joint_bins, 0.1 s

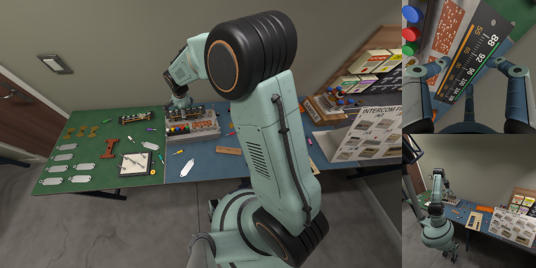R joints -28 35 93 -11 37 32, 525 260 140, 20 1 -98, 98 8 20, 72, tips 0 -46 147, 37 22 146, -36 23 146. Torso joints 318. Base. Head -5 60. Camera 35 205 713, 50 -4 -87, -9 -100 0

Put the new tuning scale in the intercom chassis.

128 129 128 128 127 128 102 128 128 128 127 128 128 128 128 128 128 128 128 128 128 128
